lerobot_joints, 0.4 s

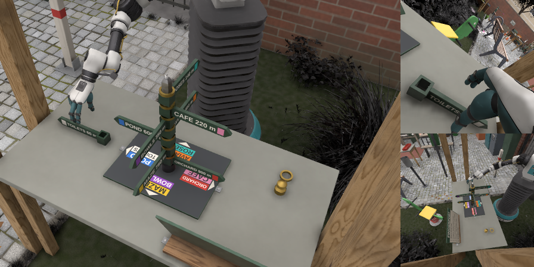R joints -3 59 71 32 -35 41, 408 -704 90, 12 -10 -99, 76 -63 15, 81, tips 15 -3 124, 24 92 126, 6 94 125, -10 40 66, -21 39 59. Torso joints 344. Base. Camera 1576 -556 1187, -65 19 -73, 23 97 4
{"j1.pos": -2.9, "j2.pos": 58.5, "j3.pos": 71.0, "j4.pos": 32.0, "j5.pos": -35.3, "j6.pos": 41.0, "grip.pos": 84, "thumb_x.pos": 15.3, "thumb_y.pos": -2.6, "thumb_z.pos": 124.4, "index_x.pos": 23.5, "index_y.pos": 92.3, "index_z.pos": 125.9, "middle_x.pos": 6.3, "middle_y.pos": 93.9, "middle_z.pos": 125.4, "ring_x.pos": -9.7, "ring_y.pos": 40.2, "ring_z.pos": 65.8, "little_x.pos": -21.0, "little_y.pos": 38.9, "little_z.pos": 59.3, "t1.pos": 343.6, "forward.pos": 0.0, "left.pos": 0.0, "turn_left.pos": 0.0}

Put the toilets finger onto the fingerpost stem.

{"j1.pos": 7.3, "j2.pos": 50.0, "j3.pos": 58.5, "j4.pos": 30.7, "j5.pos": -31.7, "j6.pos": 29.1, "grip.pos": 61, "thumb_x.pos": 15.3, "thumb_y.pos": 4.5, "thumb_z.pos": 124.4, "index_x.pos": 23.5, "index_y.pos": 76.0, "index_z.pos": 125.5, "middle_x.pos": 6.4, "middle_y.pos": 75.4, "middle_z.pos": 125.5, "ring_x.pos": -9.8, "ring_y.pos": 40.3, "ring_z.pos": 65.9, "little_x.pos": -20.7, "little_y.pos": 38.9, "little_z.pos": 59.3, "t1.pos": 343.6, "forward.pos": 0.3, "left.pos": 0.0, "turn_left.pos": 0.0}
